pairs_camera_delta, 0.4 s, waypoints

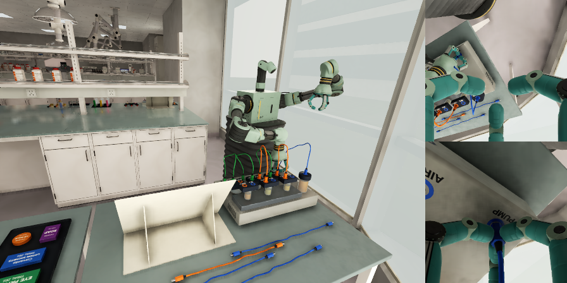R 400 184 1268, 8 93 36, 89 -23 40, 8, tips 0 -11 131, 11 7 132, -10 6 132. L 624 -187 1228, -11 95 29, 91 -2 42, 29, tips 0 23 133, 20 -11 133, -20 -11 133. Base. Camera 658, 4 -94 -33

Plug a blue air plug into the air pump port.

R: position x=+0 y=+7 z=+2 rotation rx=+0.1 ry=+0.0 rz=+0.0 grip=-8 thumb thumb_x=+0 thumb_y=+13 thumb_z=-10 index index_x=-21 index_y=-13 index_z=-18 middle middle_x=+19 middle_y=-12 middle_z=-18 | L: position x=+1 y=+1 z=-1 rotation rx=+0.1 ry=-0.1 rz=+0.0 grip=-1 thumb thumb_x=+0 thumb_y=+0 thumb_z=+0 index index_x=+0 index_y=+0 index_z=+0 middle middle_x=+0 middle_y=+0 middle_z=+0 | base forward=+0 left=+0 turn_left=+0.0
